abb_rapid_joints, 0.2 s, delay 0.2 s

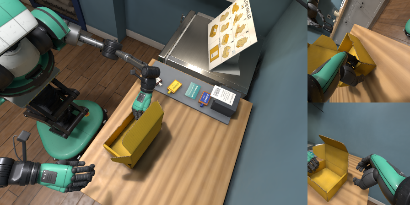R joints 78 70 -45 108 84 -48 36, 602 -222 1071, 28 52 -81, 93 7 37, 28, tips 15 25 124, 21 68 125, 4 68 125, -12 69 122, -28 71 109. L joints 75 24 -37 71 80 -88 -74, 637 104 904, 29 -5 -95, 17 99 0, 24, tips 16 -27 124, 21 -66 125, 4 -66 126, -13 -67 121, -28 -69 109. Torso joints 174. Base. Camera 815 -237 1724, -17 45 -87, 88 46 6
T_ROB_R: MoveAbsJ [78.4,70.4,-45.5,108.0,83.9,-48.2,35.7], vmax, fine, tool0;
T_ROB_R: g_MoveTo 27.8;
T_ROB_R: Set_thumb [14.9,25.4,124.0];
T_ROB_R: Set_index [20.6,68.3,125.1];
T_ROB_R: Set_middle [4.5,68.1,124.9];
T_ROB_R: Set_ring [-12.4,68.7,121.6];
T_ROB_R: Set_little [-27.5,71.1,109.1];
T_ROB_L: MoveAbsJ [74.6,24.3,-37.5,70.9,80.4,-87.7,-74.1], vmax, fine, tool0;
T_ROB_L: g_MoveTo 24.5;
T_ROB_L: Set_thumb [15.5,-26.8,124.2];
T_ROB_L: Set_index [21.4,-66.2,125.5];
T_ROB_L: Set_middle [4.0,-66.3,125.6];
T_ROB_L: Set_ring [-12.8,-66.6,121.2];
T_ROB_L: Set_little [-27.6,-69.0,109.2];
Set_torso [173.8];
Set_base [0.0,0.0,0.0];

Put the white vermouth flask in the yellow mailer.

T_ROB_R: g_MoveTo 27.9;
T_ROB_R: Set_thumb [15.0,25.2,124.3];
T_ROB_R: Set_index [20.3,68.3,125.4];
T_ROB_R: Set_middle [4.5,67.7,125.0];
T_ROB_R: Set_little [-27.5,71.2,109.2];
T_ROB_L: MoveAbsJ [74.3,24.6,-37.4,71.8,80.5,-87.9,-73.6], vmax, fine, tool0;
T_ROB_L: g_MoveTo 24.3;
T_ROB_L: Set_thumb [15.5,-26.9,124.3];
T_ROB_L: Set_index [21.4,-66.0,125.5];
T_ROB_L: Set_middle [4.0,-66.4,125.5];
T_ROB_L: Set_ring [-12.8,-66.7,121.2];
T_ROB_L: Set_little [-27.7,-69.2,109.2];
Set_base [-0.1,0.0,0.0];
